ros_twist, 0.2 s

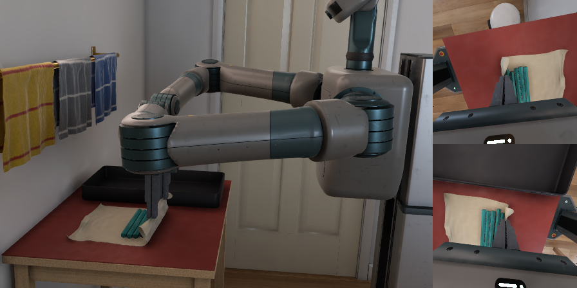R 554 -91 71, 0 0 -100, -100 0 0, 2. L 552 55 71, 1 0 -100, 100 0 1, 2. Base. Camera 272 1220 539, 10 -97 -23, -99 -11 3

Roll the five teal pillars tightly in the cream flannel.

right_twist: {linear: {x: 0.000, y: 0.000, z: 0.000}, angular: {x: 0.00, y: 0.00, z: 0.00}}
right_gripper: {position: 0.002}
left_twist: {linear: {x: 0.000, y: 0.000, z: 0.000}, angular: {x: 0.00, y: 0.00, z: 0.00}}
left_gripper: {position: 0.001}
cmd_vel: {linear: {x: 0.000, y: 0.000}, angular: {z: 0.00}}
